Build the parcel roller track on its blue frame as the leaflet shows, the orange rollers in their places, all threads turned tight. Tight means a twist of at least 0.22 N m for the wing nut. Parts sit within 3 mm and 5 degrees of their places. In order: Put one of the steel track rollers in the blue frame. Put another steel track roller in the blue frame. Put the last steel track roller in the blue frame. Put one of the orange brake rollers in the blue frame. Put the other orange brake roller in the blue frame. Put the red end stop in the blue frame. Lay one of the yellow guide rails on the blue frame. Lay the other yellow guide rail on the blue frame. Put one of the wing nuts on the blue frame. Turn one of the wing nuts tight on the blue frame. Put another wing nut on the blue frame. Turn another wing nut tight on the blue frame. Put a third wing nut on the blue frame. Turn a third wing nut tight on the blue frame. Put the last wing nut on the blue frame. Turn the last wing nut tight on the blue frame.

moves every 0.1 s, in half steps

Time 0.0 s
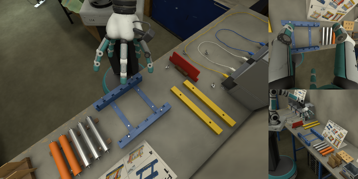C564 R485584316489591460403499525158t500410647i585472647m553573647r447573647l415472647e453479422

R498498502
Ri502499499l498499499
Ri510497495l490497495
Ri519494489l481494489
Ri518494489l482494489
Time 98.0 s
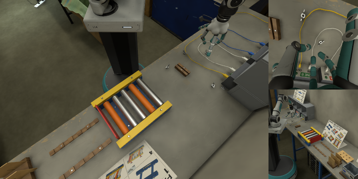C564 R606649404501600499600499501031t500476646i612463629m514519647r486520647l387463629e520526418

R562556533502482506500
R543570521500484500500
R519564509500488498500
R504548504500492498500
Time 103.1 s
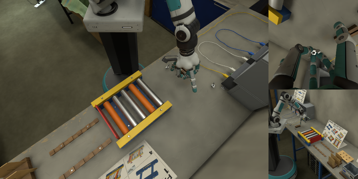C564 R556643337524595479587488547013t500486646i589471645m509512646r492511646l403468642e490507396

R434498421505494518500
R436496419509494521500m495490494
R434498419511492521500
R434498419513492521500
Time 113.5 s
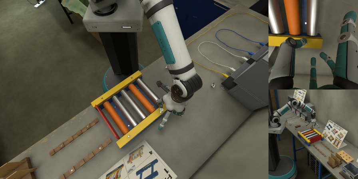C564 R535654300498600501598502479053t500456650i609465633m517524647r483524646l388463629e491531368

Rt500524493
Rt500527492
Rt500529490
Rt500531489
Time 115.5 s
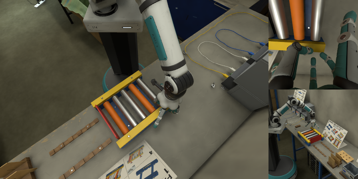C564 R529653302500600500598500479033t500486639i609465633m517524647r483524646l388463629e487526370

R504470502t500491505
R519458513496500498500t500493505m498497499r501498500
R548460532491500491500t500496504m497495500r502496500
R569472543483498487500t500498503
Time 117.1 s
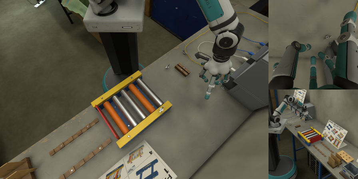C564 R592645334517598487597481485032t500476646i609465633m514519647r486520646l388464630e509527390

R579528544515498521500
R571546541509498517500
R552566530503498508500
R531572518
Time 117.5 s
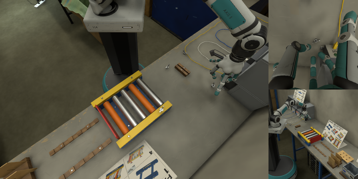C564 R607655343504600494599495485032t500476646i609465633m514519647r486520646l388464630e522548390

R509560509
R500540504498500498500
R498518502
R498504502
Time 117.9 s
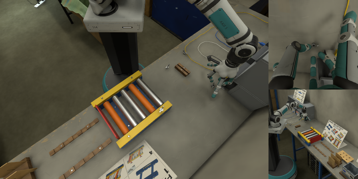C564 R608665344505600494599495485032t500476646i609465633m514519647r486520646l388464630e525555390

hold
hold
R500516502
R500534502500498500500
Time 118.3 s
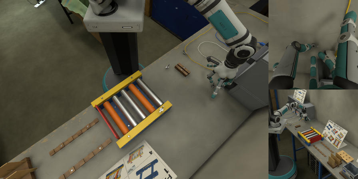C564 R608668344505600494599494486032t500476646i609465633m514519647r486520646l388464630e525556390

R500542502
R500536500
R498532502
R498524502t500501500m499498500r501499500
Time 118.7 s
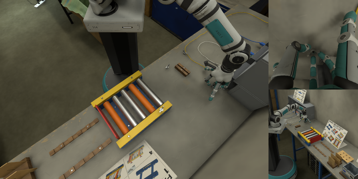C564 R609676344505600494599495486032t500476646i609465633m514519647r486520646l388464630e526563389

R496514502t500505500m497495500r503496500
R498504502t500508500m495493500r505493500
Rt500510500m493491500r506491500
Rt500505500m496495499r503495500
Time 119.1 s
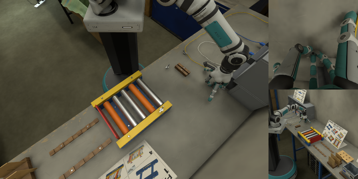C564 R609677344505600494599494486015t500485647i609465633m509512648r490513647l388464630e526565389

R498500502t500505500m497496499r503495499
Rt500503498m497497498r502497498
Rt500507496i502499498m495494496r505494496l502501502
Rt500510493i498500501m493491493r507492493l505502505
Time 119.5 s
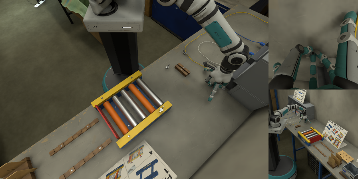C564 R609677344505600494599495486013t500486646i608465633m508511647r491512647l389464631e526565389

R498496502i495501504r507492494l508503507
R496474502i495502504l508502506
R496448502i497501503m494492495l507502505
R492418497i498501501l506502504
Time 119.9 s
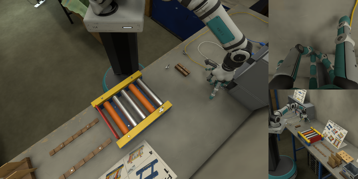C564 R608670344505600494599494486013t500486646i601467639m508511647r491512646l398467638e526560390

R484402493l506502504
R471398486500498500500i498501501l507502504
R456406477498498498500i495502503l506502504
R438420465496498494500i494502504l505502503
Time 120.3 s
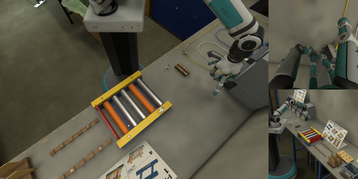C564 R601650339507599493599492488013t500486646i597469641m508511647r491512646l405469643e519543390

R425438458495498492500
R413460452491498487500
R410478447489498485500
R406490445487498485500r506493496l502500501
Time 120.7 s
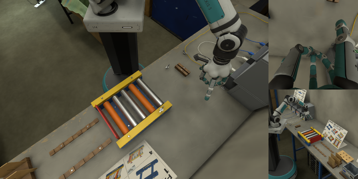C564 R583642328517598486598481490013t500486646i594470644m508511647r491512646l407470644e506525388

R406496445485500487500
R406498447485500489500
R408498447484500493500
R408498447488500497500
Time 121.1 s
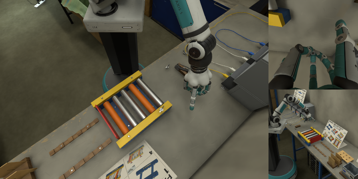C564 R563642315524594476596473493013t500486646i594470644m508511647r491512647l409470645e495517386

R408498447490500501500
R408498445492500505500
R406498447496502506500
R408496445496502506500
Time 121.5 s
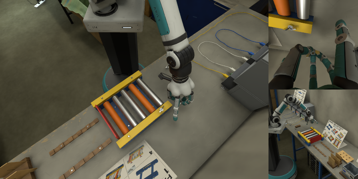C564 R543642303522593471597475494013t500486646i594470644m508511647r491512647l409470645e486514382

R408498445495500508500
R408498445499500510500
R408498445503500510500
R408496445509500513500
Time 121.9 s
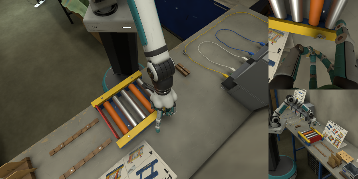C564 R523642290516595472598482494013t500486646i594470644m508511647r491512647l409470645e479514376

R408496443513500513500
R408496443515500511500
R408498445517500511500
R408498445517500509500t500509495r507493494
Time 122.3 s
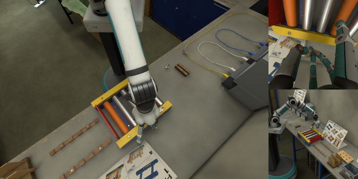C564 R503642278507599484599491493013t500486646i594470644m508511647r491512647l409470645e472520368

R410500443518498507500
R412504445514498505500
R417510452510500503500
R442518468504500500500
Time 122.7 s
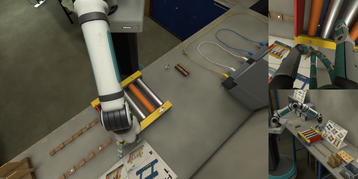C564 R485644267505600494600495493013t500486646i594470644m509511647r491512646l409470645e465529358

R471526484
R490518497
hold
hold
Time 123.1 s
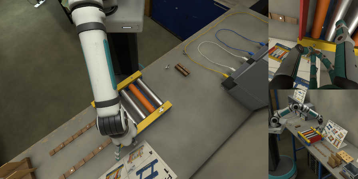C564 R483648265505600494600495493013t500486646i594470644m509511647r491512646l409470645e463533356

hold
R500512504
R500526506
R500528506
R500520506
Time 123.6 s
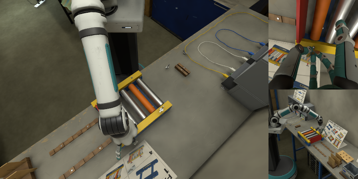C564 R483652266505600494600495493013t500486646i594470644m509511647r491512646l409470645e463535354

R498514504
R498510504
R498506502m494491494r506494496
hold
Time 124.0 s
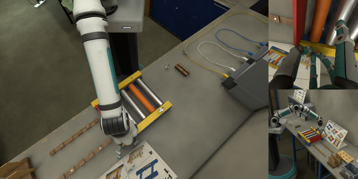C564 R483655266505600494600495493013t500486646i594470644m508511647r491512646l409470645e464536354

hold
hold
R498498502500514500500
R500498502500530500500
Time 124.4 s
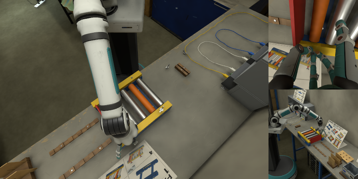C564 R483655266504600494599495486013t500486646i594470644m509511647r492512646l409470645e464536354

R500498502500536500500
R500498502500538500500
R500498502500538500500t500508496m493494496r503493496
R500498502500536500500t500506497m493496497r502494497
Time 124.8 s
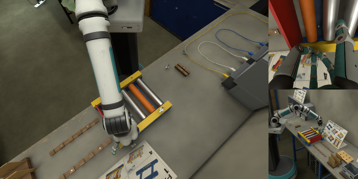C564 R483655266502600493591495459013t500486646i594470644m510509646r493513646l409470645e464536354

R500498502500536500500r501493497
R500498502498538500500m493497497
R500498500498538500500
R500498500500536500500
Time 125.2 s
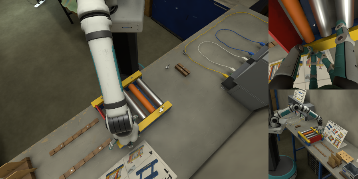C564 R484655266500600492576495435013t500485646i594470644m509509647r492513646l409470645e465536354

R500498500500536500500
R500498500500534498500t500506497m495498498r501495498
R500498498500520498500t500502499m498499499r500498499
R500496496t500499500m501500500r500501500
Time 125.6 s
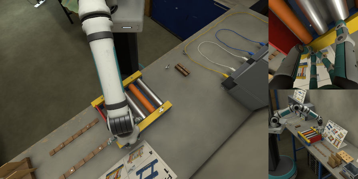C564 R484655266499600493562495422013t500484647i594470644m509509647r492513646l409470645e466536354

R500494494502500500500m501501500
R500492494t500500499m501501500r499501500
R500490494504500498500t500501499m501502500r499502500
R500488494506500498500t500500498m502503500r498503500
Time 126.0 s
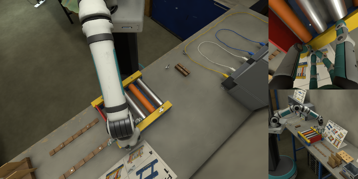C564 R484654265499600496561497421019t500479648i594470644m510510646r492514646l409470645e466538353

R498488494506500498500t500497498i506498496m504508500r496506500l493498496
R498488494506498498500t500493498i510497493m506510500r493507500l488496492
Rt500488498i511496493m506511500r492509500l487496492
Rt500492500i511496492l488496491
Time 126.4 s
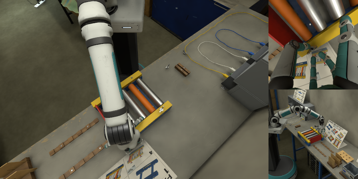C564 R484653264500600500562500421039t500470645i603466637m516521646r485522646l396466637e466540352

R500498502t500497501i510497492r497504501l490497492
Ri507498494l495499496
R502498502i504499496
R520498505i503499497m500501500l496499497
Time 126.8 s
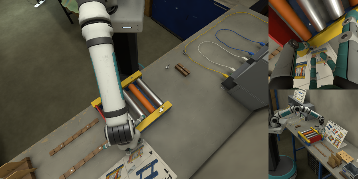C564 R485653264500600499562500421044t500470646i610464632m518523646r483525647l390465632e466541352

R536498505i503499497l496499496
R539498489l497499497
R526498470l497499497
R507498458t500503499i503499497l496499496
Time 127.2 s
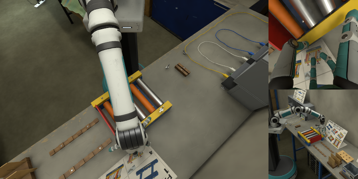C564 R492653260500600500562500421047t500466648i611464631m518524646r483525647l390464632e469546350

R485498459t500505499
R460498471t500506498
R450498492t500504499
R455496519500500500500
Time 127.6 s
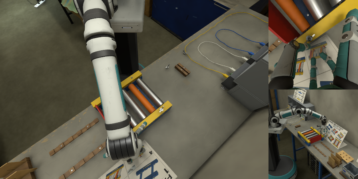C564 R485653255500600500561500421041t500474645i612464630m518524646r483525647l389465631e466551348

R471498538t500498501
R495498546t500496502
R517498543t500495502
R536498525t500494502
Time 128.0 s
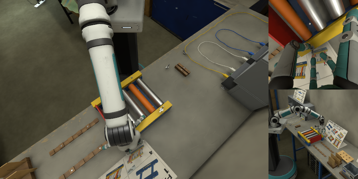C564 R485653264500600500562500421043t500471646i612464630m518524646r483525647l389465631e466541351

R546500503t500495501
R537500481
R521498461
R495498458t500504499
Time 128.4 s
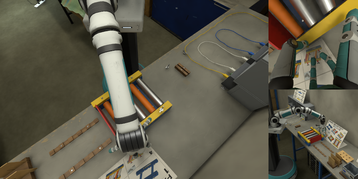C564 R492653259500600501561501421048t500463648i612464630m518524646r483525647l389465631e469548350

R473498462t500506499
R451498478t500506499
R450498504t500504499
R462496529
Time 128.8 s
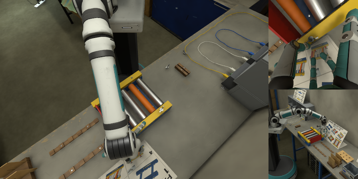C564 R484653256500600500561500421042t500473646i612464630m518524646r483525647l389465631e466550348

R483498545
R509498545t500497501
R529498536t500496501
R541498513t500496501
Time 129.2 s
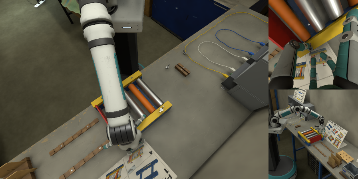C564 R487653264500600500562500421044t500470647i612464630m518524646r483525647l389465631e466541352

R543498491t500497501
R528498470
R509498457
R485498459t500504499
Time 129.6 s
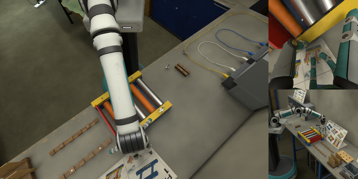C564 R492653258500600501561501421047t500466648i612464630m518524646r483525647l389464631e469549349

R462498467t500506498
R452498493t500505498
R453498517t500503499
R471498538
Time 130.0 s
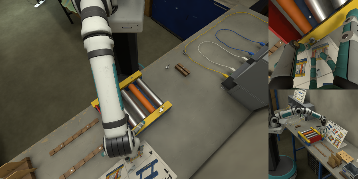C564 R483654258500600500561500421041t500474645i612464630m518524646r483525647l389464631e466549348

R493498548t500497501
R519498539t500495502
R536498525t500495502
R544498501t500496502
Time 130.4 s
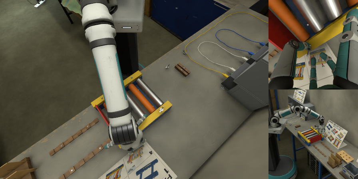C564 R488654264500600500562500421045t500469647i612464630m518524646r483525647l389464631e467542352

R539498481
R519498463
R497498456t500503499
R473496462t500505498
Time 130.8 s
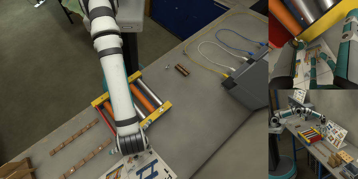C564 R491654257500600501561501421046t500467648i612464630m518524646r483525647l389464631e469550349

R452496476t500505498
R452496503
R462498527
R485498543
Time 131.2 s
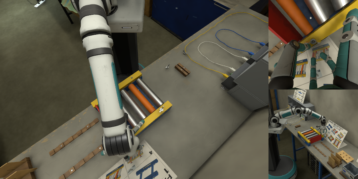C564 R483654259500600500561500421042t500474645i612464630m518524646r483525647l389464631e465548349

R505498546t500497501
R523498536t500496502
R535498519t500495502
R536498501
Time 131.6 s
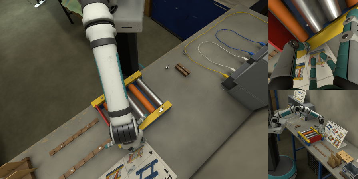C564 R488654264500600500562500421045t500468647i612464630m518524646r483525647l389464631e467541352

R531498488
R522498480
R512498477t500503499
R506498476t500507498
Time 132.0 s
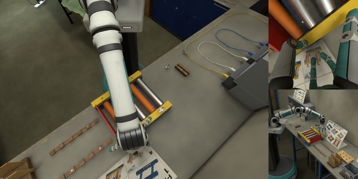C564 R492654261499600501561501421051t500460649i612464630m518524646r483525647l389464631e469547350

R502498474t500511497
R500498474t500514496
R496498474t500518495
Rt500522494
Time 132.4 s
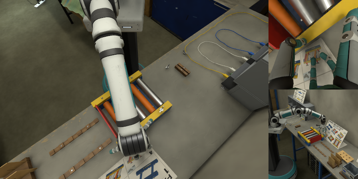C564 R493654259499600502560502420054t500455650i612464630m518524646r483525647l389464631e470552348

Rt500526493
Rt500528491
Rt500530490
R495496480t500532489
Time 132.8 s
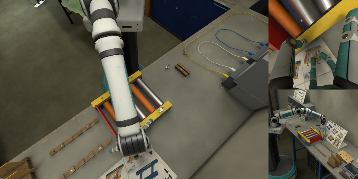C564 R493654259499600503560503420052t500458649i612464630m518524646r483525647l389464631e470552348

Rt500533488
Rt500534487
Rt500535485
Rt500536484
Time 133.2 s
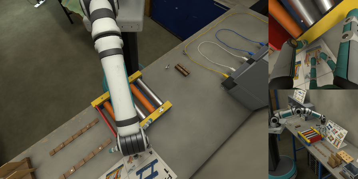C564 R492654260499600503560503420050t500462649i612464630m518524646r483525647l389464631e470552348

R497496482
R496496494t500535483
R496494504t500534483
R497494512
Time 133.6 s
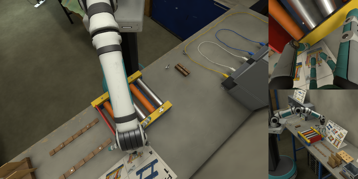C564 R491655262499600502560502420041t500474645i612464630m518524646r483525647l389464631e469548349

R497488514t500526485
R495480510t500520487
R494480504t500514491
Rt500506496
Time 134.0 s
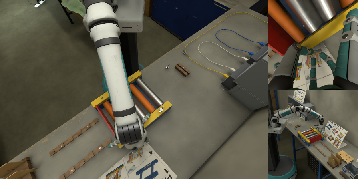C564 R491653265500600501561501421031t500489638i612464630m518524646r483525647l388464631e469542352

R496490496t500501499
Rt500498501
Rt500495503
R498484502t500490505
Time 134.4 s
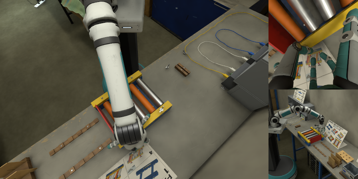C564 R490652264500600500561500421034t500485640i612464630m518524646r483525647l388464630e469542352

R501466508t500486507
R512456531496500500500t500493505i501500499m498498500r502496499l499499499
R525464564492500497500t500498503m497496500r503495500
R536474587486500495500
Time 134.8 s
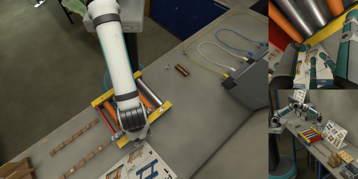C564 R495645273501600496561496421036t500476646i611464631m516522646r485521647l388464630e469531358

R539484595480500493500t500499500m500499500r500499500
R539492597477500490500t500504499i501499499m498497499r502497499l501500500
R539496599477500488500t500500501i502499498m499499500r501499500l500500499
R539498599479500486500t500501499r502498499l499500499
